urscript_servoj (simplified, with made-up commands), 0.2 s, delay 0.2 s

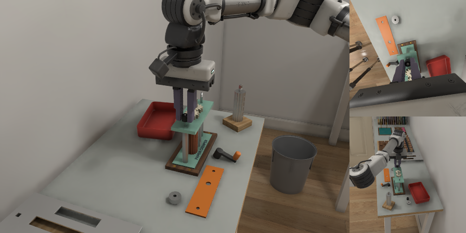R joints 21 108 -86 90 -72 94 -28, 721 238 139, 0 0 -100, 99 16 0, 15. Torso joints 533. Base. Camera 449 726 451, 46 -74 -49, -86 -51 -2
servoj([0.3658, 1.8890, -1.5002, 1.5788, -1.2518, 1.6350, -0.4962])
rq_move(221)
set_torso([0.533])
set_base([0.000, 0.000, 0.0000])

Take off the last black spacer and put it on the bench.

servoj([0.3005, 1.9167, -1.4878, 1.5293, -1.2264, 1.6638, -0.4726])
rq_move(255)
